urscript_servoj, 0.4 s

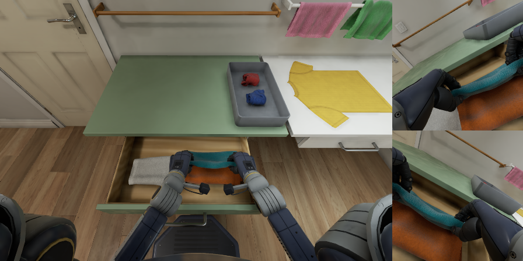R joints -31 -35 13 118 -8 -27 32, 372 -145 753, 33 20 -92, 94 0 33, 5, tips 16 36 124, 21 56 126, 4 56 125, -12 57 120, -28 51 109. L joints -6 -25 -28 113 -38 -38 47, 373 23 759, 32 -21 -92, -94 0 -33, 5, tips 16 -39 123, 22 -58 126, 4 -59 124, -13 -54 122, -27 -56 109. Torso joints 531. Base. Head 0 55. Camera 103 0 1381, 57 0 -82, 0 -100 0
servoj([-0.5409, -0.6145, 0.2284, 2.0606, -0.1393, -0.4747, 0.5508]) # right
rq_move(242) # right
set_thumb([0.016, 0.036, 0.124]) # right
set_index([0.021, 0.056, 0.126]) # right
set_middle([0.004, 0.056, 0.125]) # right
set_ring([-0.012, 0.057, 0.120]) # right
set_little([-0.028, 0.051, 0.109]) # right
servoj([-0.0998, -0.4302, -0.4829, 1.9682, -0.6718, -0.6596, 0.8148]) # left
rq_move(241) # left
set_thumb([0.016, -0.039, 0.123]) # left
set_index([0.022, -0.058, 0.126]) # left
set_middle([0.004, -0.059, 0.124]) # left
set_ring([-0.013, -0.054, 0.122]) # left
set_little([-0.027, -0.056, 0.109]) # left
set_torso([0.531])
set_base([0.000, 0.000, 0.0000])
set_head([-0.0005, 0.9607])

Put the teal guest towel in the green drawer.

servoj([-0.5565, -0.6330, 0.2277, 2.0616, -0.1040, -0.5324, 0.5480]) # right
rq_move(255) # right
set_thumb([0.018, 0.060, 0.115]) # right
set_index([0.020, 0.041, 0.120]) # right
set_middle([0.004, 0.050, 0.123]) # right
set_little([-0.028, 0.052, 0.109]) # right
servoj([-0.1099, -0.4509, -0.4782, 1.9686, -0.6237, -0.7023, 0.7922]) # left
rq_move(255) # left
set_thumb([0.017, -0.057, 0.115]) # left
set_index([0.020, -0.046, 0.121]) # left
set_middle([0.004, -0.055, 0.123]) # left
set_little([-0.027, -0.055, 0.109]) # left
